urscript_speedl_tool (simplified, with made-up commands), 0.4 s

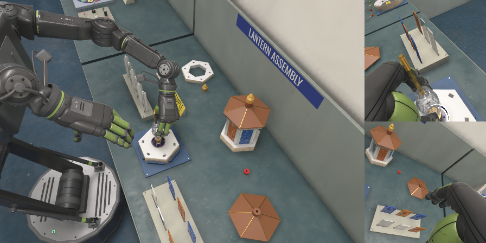R -184 530 362, 0 100 0, 100 0 10, 96, tips 15 -12 123, 21 106 124, 4 106 125, -13 107 122, -28 104 102. L -94 836 603, -34 93 -12, -33 0 94, 30, tips 15 -24 124, 23 -69 126, 6 -69 125, -10 -43 56, -22 -42 51. Base. Camera 1731, 0 80 61, 100 0 0

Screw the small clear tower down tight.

right: speedl(in_tool([0.000, 0.000, 0.000, 0.00, 0.00, 0.00]), a=5)
right: rq_move(0)
right: set_thumb([0.000, 0.000, 0.000])
right: set_index([0.000, 0.000, 0.000])
right: set_middle([0.000, 0.000, 0.000])
right: set_ring([0.000, 0.000, 0.000])
right: set_little([0.000, 0.000, 0.000])
left: speedl(in_tool([0.000, 0.000, 0.000, 0.02, 0.00, -0.11]), a=5)
left: rq_move(173)
left: set_thumb([-0.003, 0.039, 0.007])
left: set_index([0.003, -0.023, 0.006])
left: set_middle([0.000, -0.018, 0.006])
left: set_ring([0.000, 0.000, 0.000])
left: set_little([0.000, 0.000, 0.000])
set_base([0.000, 0.000, 0.000])
